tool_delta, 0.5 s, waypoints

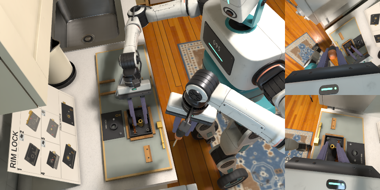R -100 966 542, 9 84 -54, -99 0 -15, 35. L 51 767 392, -16 99 7, -95 -17 27, 28. Base. Camera 1932, -8 82 57, 100 9 0

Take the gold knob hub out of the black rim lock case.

R506500489500500500466 L500500500500501499472 B500500500
